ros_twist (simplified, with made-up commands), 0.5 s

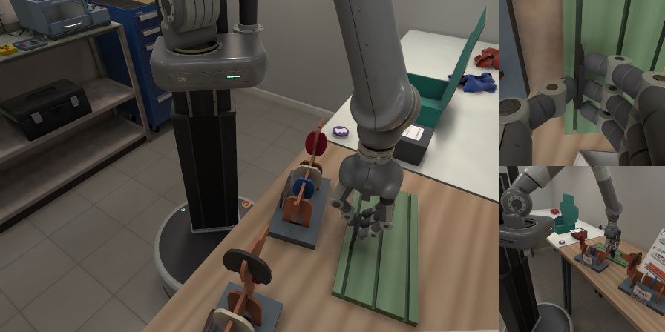R 488 337 949, 6 9 -99, 50 86 11, 2, tips 0 -16 176, 30 11 178, 0 10 178, -30 9 178. Base. Camera 866 41 1465, -74 10 -66, 13 99 1

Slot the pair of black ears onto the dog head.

twist: {linear: {x: -0.018, y: -0.006, z: 0.232}, angular: {x: 0.00, y: 0.00, z: 0.18}}
gripper: {position: 0.000}
thumb: {thumb_x: 0.000, thumb_y: 0.038, thumb_z: -0.023}
index: {index_x: 0.000, index_y: -0.024, index_z: -0.013}
middle: {middle_x: 0.000, middle_y: -0.021, middle_z: -0.011}
ring: {ring_x: 0.000, ring_y: -0.019, ring_z: -0.010}
cmd_vel: {linear: {x: 0.000, y: 0.000}, angular: {z: 0.000}}
